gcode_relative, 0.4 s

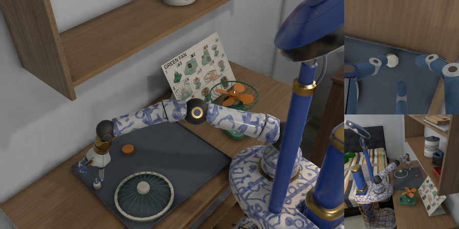R 480 600 80, 20 29 -94, 98 -12 17, 50, tips 0 -33 147, 29 17 147, -28 16 147. Base. Camera -499 849 1190, 64 -41 -65, -58 -82 -4

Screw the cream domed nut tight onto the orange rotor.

G91 G1 X1.3 Y5.3 Z-16.8 A0.0 B-0.1 C0.4 S49.8
